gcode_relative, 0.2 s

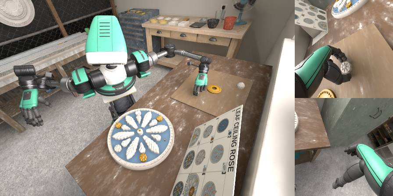R 285 -414 1021, -2 2 -100, 93 -36 -2, 96, tips 15 -12 123, 21 106 124, 4 107 126, -12 107 121, -28 104 102. L 401 490 825, -1 0 -100, -63 78 0, 45, tips 15 -17 124, 24 -76 126, 6 -77 125, -10 -40 66, -22 -39 60. Base. Camera 930 -107 1486, -68 27 -68, 45 89 -10

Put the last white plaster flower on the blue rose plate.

T2 G91 G1 X0.0 Y0.0 Z0.0 A0.0 B0.0 C0.0 S23.2
T2 M100 (thumb) 0.0 -9.5 0.0
T2 M100 (index) 0.0 9.0 0.7
T2 M100 (middle) 0.0 10.4 0.0
